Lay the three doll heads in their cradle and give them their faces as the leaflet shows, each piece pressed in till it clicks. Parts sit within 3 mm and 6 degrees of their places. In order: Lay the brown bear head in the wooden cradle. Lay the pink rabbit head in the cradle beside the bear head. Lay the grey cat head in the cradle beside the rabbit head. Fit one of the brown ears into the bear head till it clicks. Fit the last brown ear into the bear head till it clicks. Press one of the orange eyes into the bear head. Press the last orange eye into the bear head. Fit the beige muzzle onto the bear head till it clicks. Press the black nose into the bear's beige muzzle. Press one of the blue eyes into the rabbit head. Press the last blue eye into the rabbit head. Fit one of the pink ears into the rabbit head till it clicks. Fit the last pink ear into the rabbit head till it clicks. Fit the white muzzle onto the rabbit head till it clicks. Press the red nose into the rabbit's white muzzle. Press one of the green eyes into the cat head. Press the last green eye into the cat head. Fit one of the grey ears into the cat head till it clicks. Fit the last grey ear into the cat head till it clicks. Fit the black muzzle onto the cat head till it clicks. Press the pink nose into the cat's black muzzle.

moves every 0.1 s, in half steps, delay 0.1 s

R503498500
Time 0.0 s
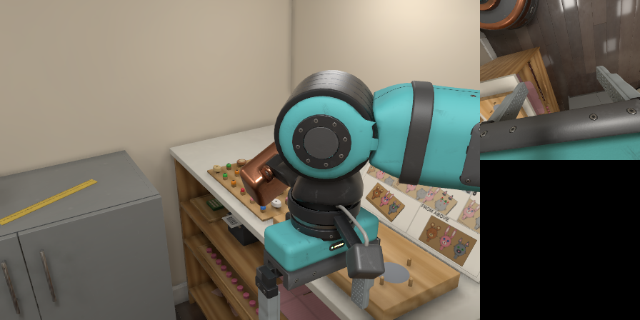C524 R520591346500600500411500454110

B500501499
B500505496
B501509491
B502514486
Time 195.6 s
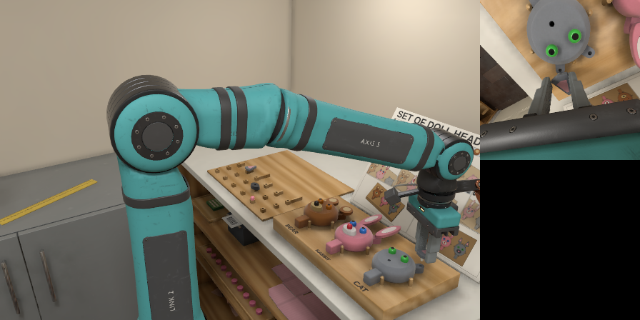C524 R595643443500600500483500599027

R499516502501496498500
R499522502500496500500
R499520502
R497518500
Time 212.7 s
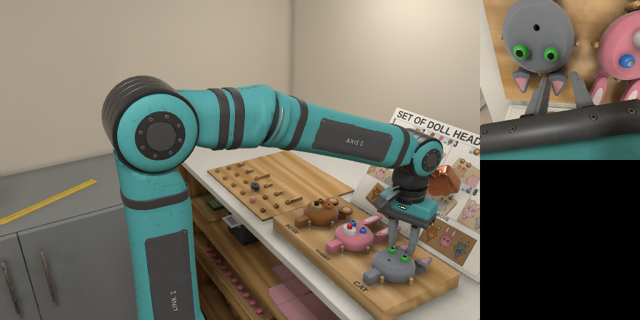C524 R588647457500600500428500570033

hold
R498500499
R498500499500500500493
hold
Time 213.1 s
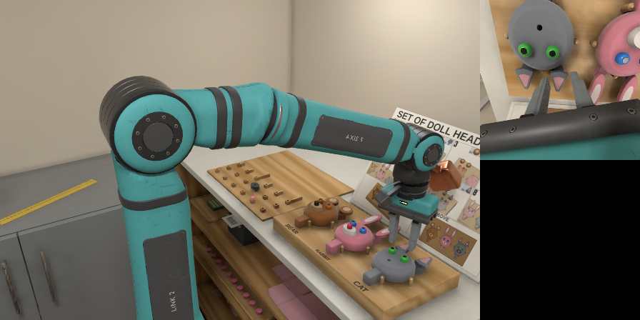C524 R588645457500600500428500570030

R498498499500500500493
hold
R498498499500500500493
hold
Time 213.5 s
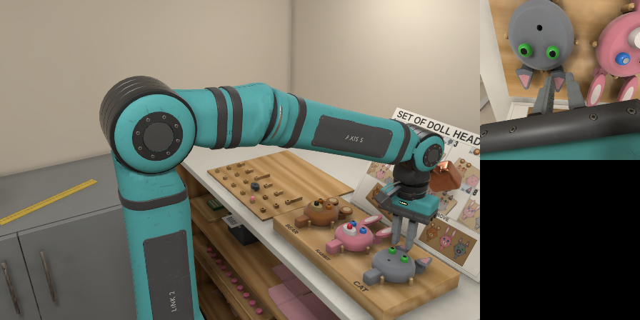C524 R588645457500600500428500570012

R498498499500500500495
hold
R497498500500500500497
hold
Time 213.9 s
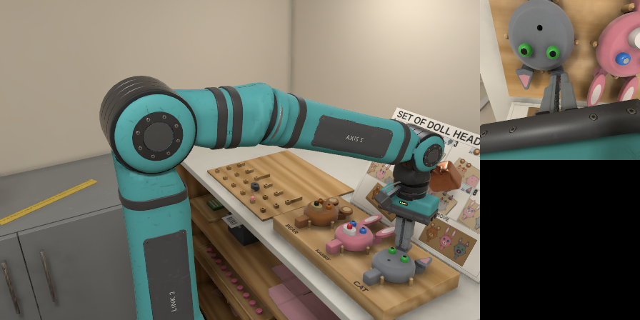C524 R588645456500600500428500570000

hold
R498508499
R498518499
R498524499
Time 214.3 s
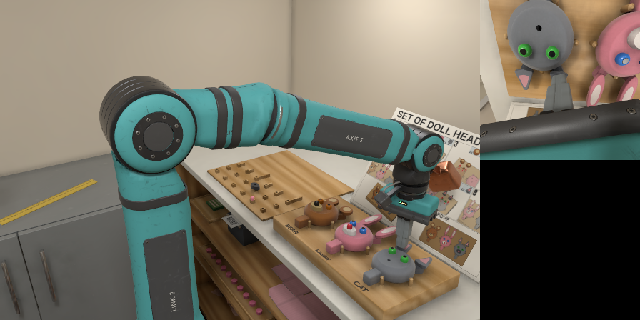C524 R588646457500600500428500570000

R498522499
R498520499
R498520499
hold
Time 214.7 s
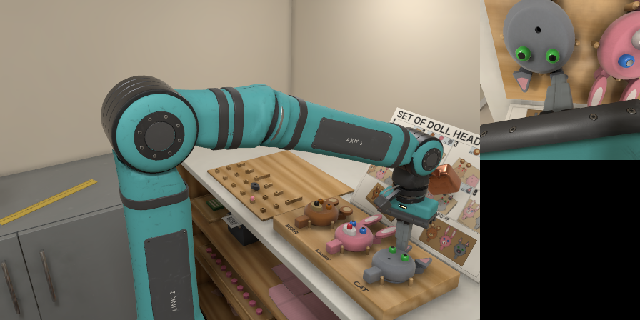C524 R588648457500600500428500570000

hold
R498510499
R498498499
R497482497
R495464496501502498500
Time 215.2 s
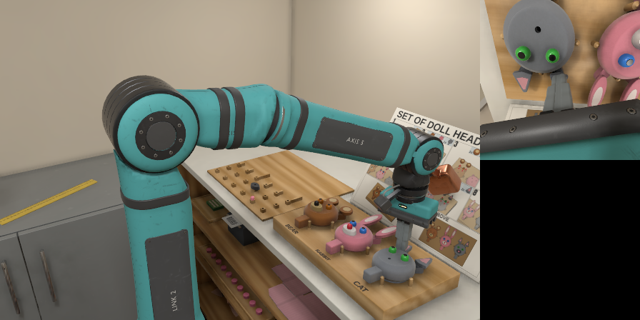C524 R588647457499600499428500570000

R495452488501506498500
R491452477501514498500
R488464455500526500500
R483476440500536500500
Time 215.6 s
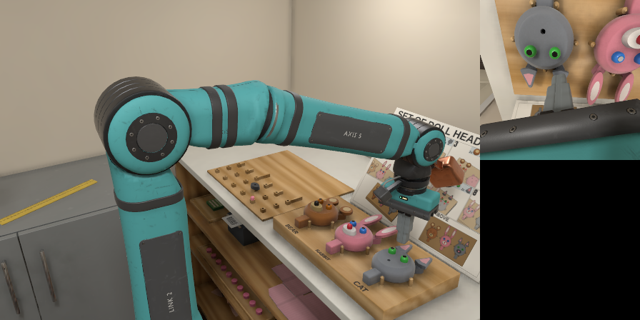C524 R587640454500600500432500574000

R481488436500538500500
R483498443500534500500
R487506460500522500500
R491508477498512499500
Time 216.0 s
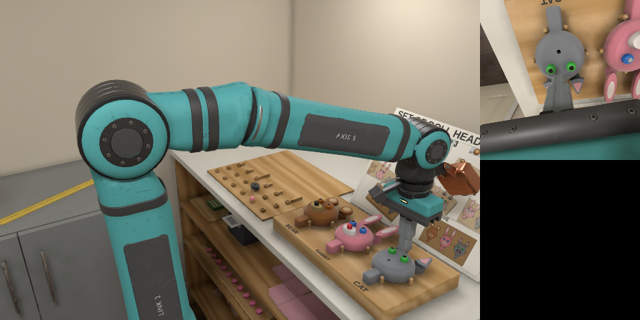C524 R584638443500600501450499587000

R496508489
hold
R498510499
R497516500
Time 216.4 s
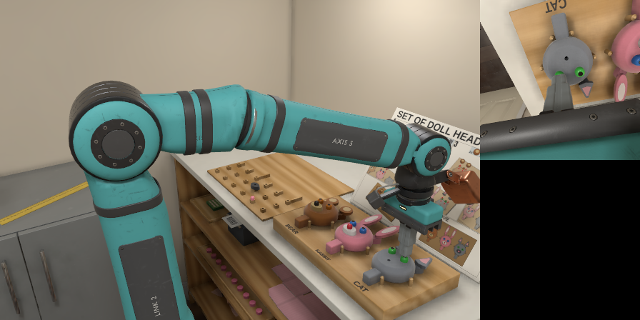C524 R584640441500600500453500588000

R497520500
R498518499500502500500
hold
hold
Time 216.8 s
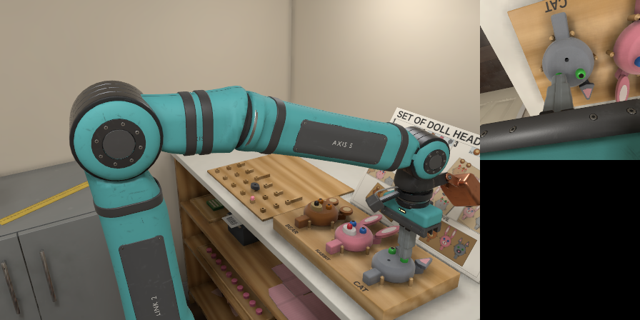C524 R583641441501600500454500589000

hold
R497510500
R497498500
R497484500
R496468505
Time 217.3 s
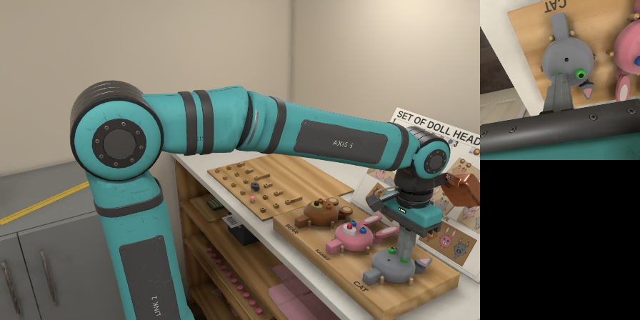C524 R583641441500600500454500589000

R482462524
R467468548500500500540
R447480576500498500540
R436490595500498500540
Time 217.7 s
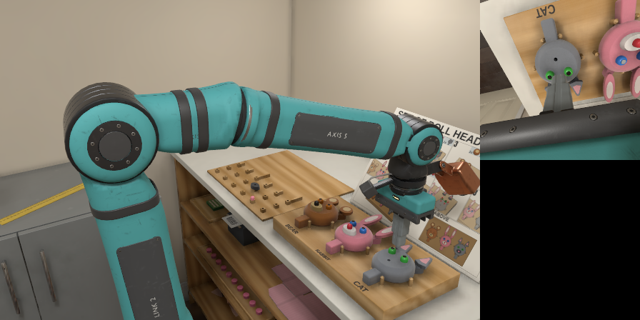C524 R579636449500600500454501589019

R428496605502500501529
R428498607502500501500
R427498609
R427500609
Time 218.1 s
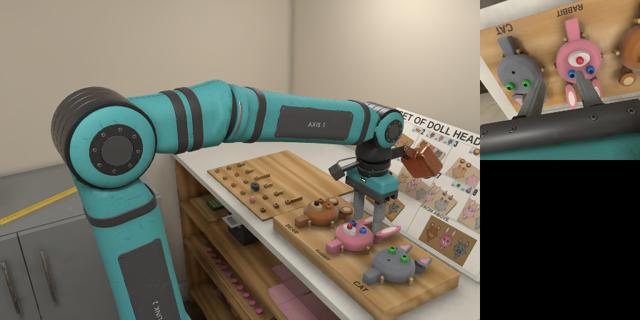C524 R566635468500600499453501588048

R427500609
R427500609
R427498609
R427498609
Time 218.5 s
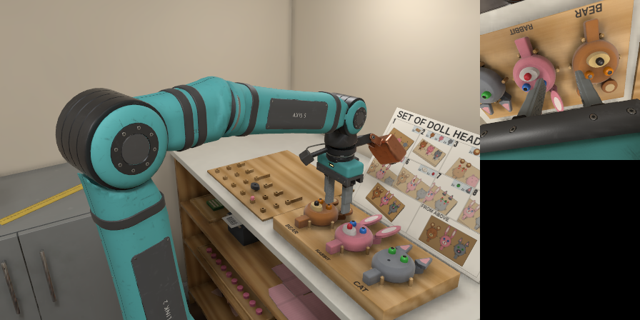C524 R553635488500600499453501588048

R427498609
R427502609
R427512606
R428520605
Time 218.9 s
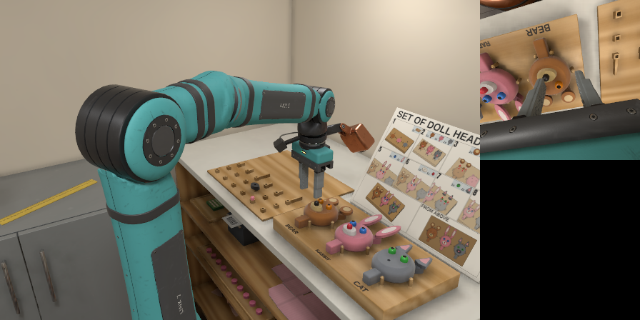C524 R540636508501600499453501588048

R428528605
R430532606
R431534604
R431534604
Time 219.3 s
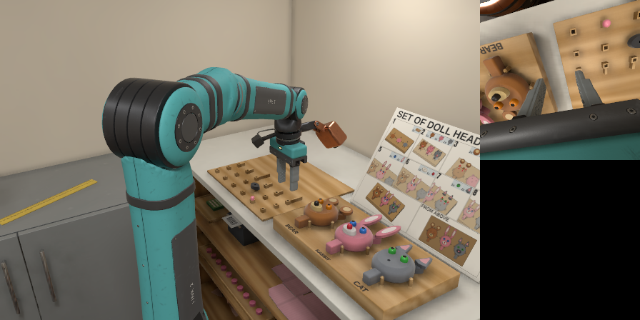C524 R528642527500600499453501588048

R430534603
R430534603
R434532598
R439532590
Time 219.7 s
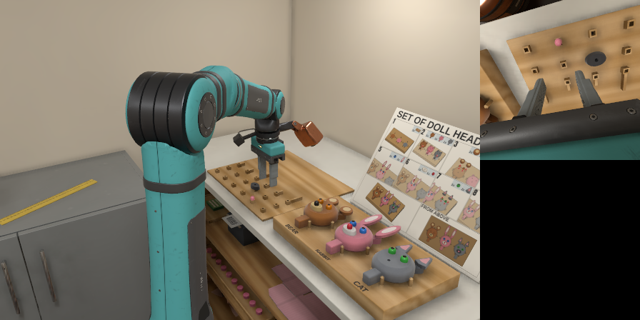C524 R516648545500600499453501588048

R454530569
R471526543
R486516519
hold
